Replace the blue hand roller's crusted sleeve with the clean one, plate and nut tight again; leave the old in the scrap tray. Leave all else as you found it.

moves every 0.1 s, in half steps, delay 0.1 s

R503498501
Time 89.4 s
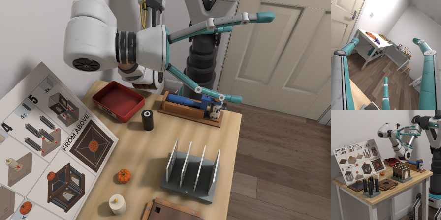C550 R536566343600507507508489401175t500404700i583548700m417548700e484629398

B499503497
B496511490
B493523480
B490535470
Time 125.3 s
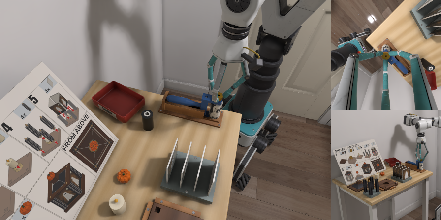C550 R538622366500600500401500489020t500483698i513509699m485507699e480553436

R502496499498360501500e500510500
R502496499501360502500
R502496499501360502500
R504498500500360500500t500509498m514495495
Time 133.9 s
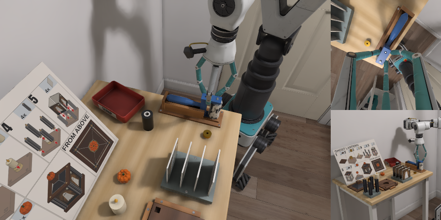C550 R533626369500600500531500595034t500474699i519511700m481512699e477564441

Rt500508498i493495497m507495497
Rt500509498i491494496m510494497
Ri492494497
Rt500509498i496495499m504495499
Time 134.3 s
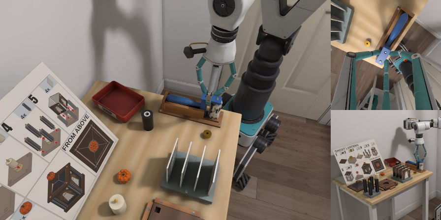C550 R533626369500600500531500595026t500475699i513510697m486511698e477564441

Ri499495499m501495499
Ri499494499m501494499
hold
hold
R503490501
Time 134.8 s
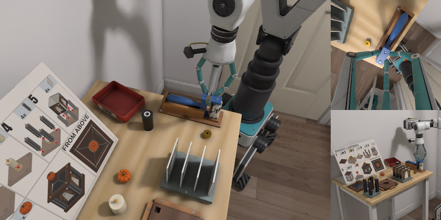C550 R533626369500600500531500595026t500476699i513510698m486510698e477564441

R503480501i500493499m500494499
R503470501e498480505
R503468501
R503474501
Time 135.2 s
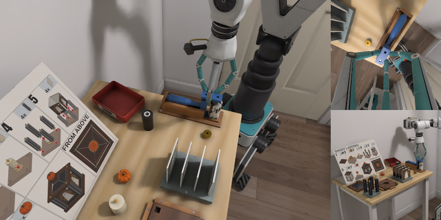C550 R533623369500600500531500595026t500475699i513509698m486510698e477562441

hold
hold
Ri501493499m499493499
hold
hold
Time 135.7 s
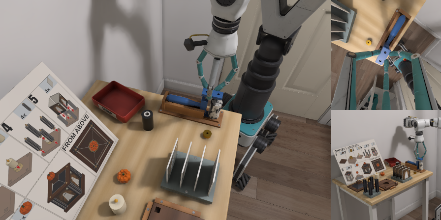C550 R532620369500600500531500595026t500475699i513509698m486510698e477560441

R483498488
R463496473
R435494455
R422496445
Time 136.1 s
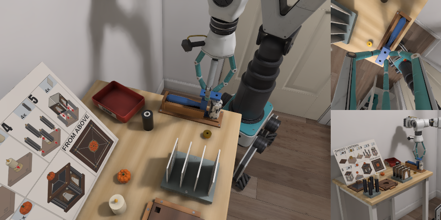C550 R530620368500600500531500595026t500475699i514509698m486509698e477560441

R417516443
R423544447
R446576463e500538500
R469598479e499546503
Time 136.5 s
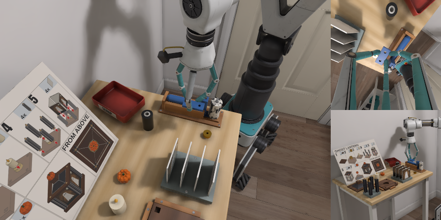C550 R516623358501600501531499595026t500475699i514509698m486509698e477562440

R490600493
R499592498
R502570499
R503552501t500507498i500496500m499495500
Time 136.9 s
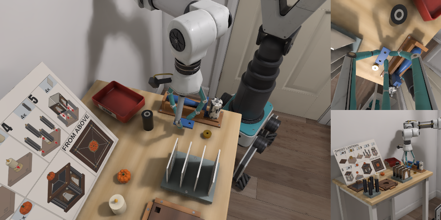C550 R512639356500600501531499595026t500475699i514509698m486509698e477570440

R503530501t500503499i500499500m500498500
Rt500499500i501500500m499500500
Rt500499500i502500500m499501500
Rt500498500i503501500m498501500
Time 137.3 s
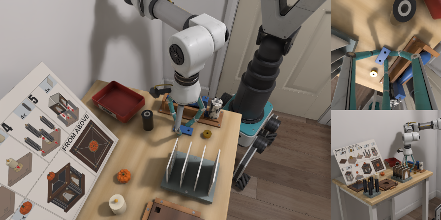C550 R512647356500600500531500595028t500474699i513510698m486510698e477574440

Rt500498500i503501500m497501500
Rt500497500i503501500m497501500
hold
Rt500498500
